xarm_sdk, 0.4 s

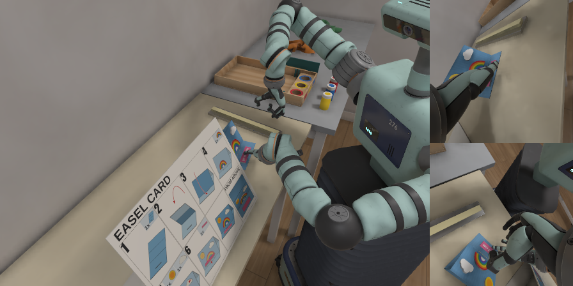R 362 -246 162, 46 -27 -84, -73 43 -53, 35, tips 13 7 93, 13 71 94, 5 36 62. L 403 -123 7, -1 6 -100, -24 97 6, 25, tips 46 -87 62, 23 -121 81, 4 -129 85. Base. Camera 690 540 737, -15 -74 -65, -98 20 0
right.set_servo_cartesian([361.6, -246.5, 161.9, -147.7, 0.2, -120.5])
right.set_gripper_position(365)
right.move_thumb(12.9, 6.7, 93.4)
right.move_index(13.1, 71.4, 94.4)
right.move_middle(5.3, 36.4, 62.3)
left.set_servo_cartesian([402.8, -122.6, 6.7, 176.6, 0.1, -165.9])
left.set_gripper_position(264)
left.move_thumb(46.3, -87.3, 62.1)
left.move_index(22.7, -120.9, 81.1)
left.move_middle(3.6, -129.0, 85.3)
base.move(0.0, 0.0, 0.0)

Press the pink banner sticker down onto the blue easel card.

right.set_servo_cartesian([361.5, -245.5, 162.8, -147.7, 0.2, -120.5])
right.set_gripper_position(369)
right.move_thumb(12.8, 6.4, 93.3)
right.move_index(13.2, 71.6, 94.4)
right.move_middle(5.3, 36.4, 62.4)
left.set_servo_cartesian([401.6, -118.8, -11.3, 177.0, 0.0, -165.8])
left.set_gripper_position(260)
left.move_thumb(46.0, -87.4, 62.2)
left.move_index(23.1, -120.2, 81.8)
left.move_middle(3.6, -128.2, 86.2)
base.move(0.0, -0.2, 0.0)
